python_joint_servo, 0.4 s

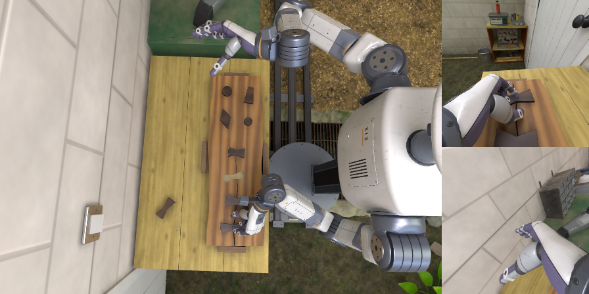R joints 56 46 -29 138 21 -110 126, 534 -252 1280, 82 36 -45, 40 -92 1, 96, tips 15 -12 123, 21 106 124, 4 106 125, -13 107 122, -28 104 102. L joints -2 0 -28 123 -52 -110 117, 433 200 921, 58 6 -81, 18 -98 6, 13, tips 15 -26 125, 18 -65 125, 7 -43 74, -10 -41 66, -22 -39 59. Torso joints 764. Base. Camera 490 116 1974, 0 -17 -98, -100 -2 1
right.servo_j([0.976, 0.811, -0.498, 2.409, 0.369, -1.924, 2.206])
right.gripper.move(0.096)
right.move_thumb(0.015, -0.012, 0.123)
right.move_index(0.021, 0.106, 0.124)
right.move_middle(0.004, 0.106, 0.125)
right.move_ring(-0.013, 0.107, 0.122)
right.move_little(-0.028, 0.104, 0.102)
left.servo_j([-0.027, 0.000, -0.486, 2.148, -0.901, -1.918, 2.048])
left.gripper.move(0.013)
left.move_thumb(0.015, -0.026, 0.125)
left.move_index(0.018, -0.065, 0.125)
left.move_middle(0.007, -0.043, 0.074)
left.move_ring(-0.010, -0.041, 0.066)
left.move_little(-0.022, -0.039, 0.059)
torso.move(0.764)
base.move(0.000, 0.000, 0.000)

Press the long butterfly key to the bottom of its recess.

right.servo_j([0.984, 0.809, -0.495, 2.409, 0.375, -1.931, 2.204])
left.servo_j([0.058, 0.019, -0.485, 2.148, -0.834, -1.918, 1.960])
left.gripper.move(0.073)
left.move_thumb(0.015, 0.008, 0.124)
left.move_index(0.007, -0.119, 0.115)
left.move_middle(0.006, -0.043, 0.074)
left.move_ring(-0.010, -0.041, 0.065)
left.move_little(-0.021, -0.039, 0.059)
torso.move(0.763)
